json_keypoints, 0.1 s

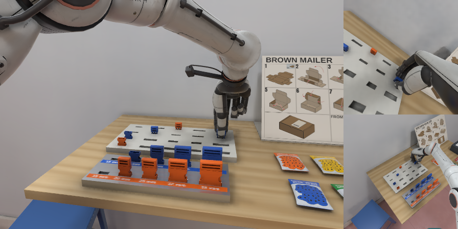R 729 -427 45, 4 0 -100, 99 -12 4, 14, tips 22 49 176, 33 85 178, 9 84 178, -14 57 94, -31 55 84. Base. Camera 3 -318 318, 95 7 -30, 7 -100 -1
{"arm": {"points": [724.3, -427.2, 165.2, 711.8, -425.3, 44.7, 745.5, -429.4, 45.9], "thumb": [21.5, 48.8, 176.5], "index": [33.3, 84.7, 177.9], "middle": [9.1, 83.5, 178.0], "ring": [-13.8, 57.4, 94.0], "little": [-30.6, 55.5, 84.3]}, "base": [0.0, 0.0, 0.000]}

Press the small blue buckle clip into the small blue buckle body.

{"arm": {"points": [724.1, -427.2, 165.2, 715.4, -425.9, 44.8, 741.6, -429.1, 45.8], "thumb": [21.5, 52.7, 176.5], "index": [33.4, 80.7, 177.9], "middle": [9.1, 78.5, 178.0], "ring": [-13.8, 57.5, 94.2], "little": [-29.9, 55.6, 83.7]}}
